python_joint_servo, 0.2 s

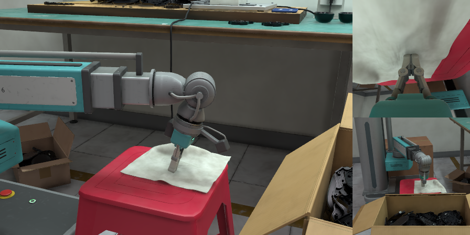R joints 73 43 43 1 -107 16, 199 -488 469, -7 28 -96, -100 -2 7, 0. Torso joints 155. Camera -539 -773 863, 88 33 -33, 36 -93 1
arm.servo_j([1.278, 0.043, 0.043, 0.010, -1.860, 0.288])
arm.gripper.move(0.000)
torso.move(0.155)

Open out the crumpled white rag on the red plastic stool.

arm.servo_j([1.224, 0.046, 0.046, 0.021, -1.860, 0.343])
arm.gripper.move(0.001)
